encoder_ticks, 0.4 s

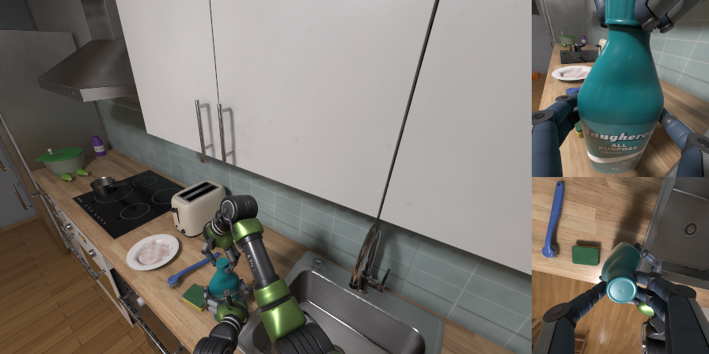R joints -21 46 78 -154 92 -34, 672 61 1153, 0 0 -100, -43 -90 0, 30, tips 0 -23 145, 12 25 147, -12 22 147. L joints -22 1 99 14 -22 84, 670 58 1048, 94 23 -24, 23 -97 -1, 92, tips 0 54 145, 12 -54 147, -12 -55 147. Torso joints 709. Camera 125 -10 1743, 88 -11 -47, -12 -99 0
1806,2570,2939,298,3099,1656,30,0,-23,145,12,25,147,-12,22,147,1798,2060,3179,2210,1801,3005,92,0,54,145,12,-54,147,-12,-55,147,709

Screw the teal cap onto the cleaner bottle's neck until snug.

1795,2556,2966,224,3068,1759,15,0,-1,137,12,6,141,-12,6,141,1701,2125,3100,1506,1724,3718,77,0,28,144,12,-33,146,-12,-33,146,709
